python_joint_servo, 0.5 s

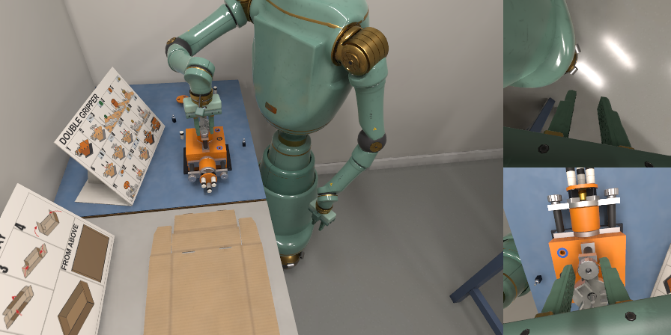R joints 68 17 -71 103 114 -132 -119, 413 -37 977, 0 0 -100, 91 -40 0, 33. L joints -13 19 -35 52 18 -31 36, 74 282 483, 0 0 -100, 2 100 0, 30. Torso joints 375. Base. Camera 833 674 1638, -47 -52 -71, -77 64 3
right.servo_j([1.184, 0.300, -1.239, 1.803, 1.998, -2.312, -2.079])
right.gripper.move(0.033)
left.servo_j([-0.223, 0.331, -0.604, 0.899, 0.315, -0.534, 0.635])
left.gripper.move(0.030)
torso.move(0.375)
base.move(0.000, 0.000, 0.000)

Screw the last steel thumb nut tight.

right.servo_j([1.111, 0.274, -1.156, 1.799, 2.016, -2.433, -2.616])
right.gripper.move(0.000)
left.servo_j([-0.220, 0.330, -0.606, 0.891, 0.316, -0.529, 0.632])
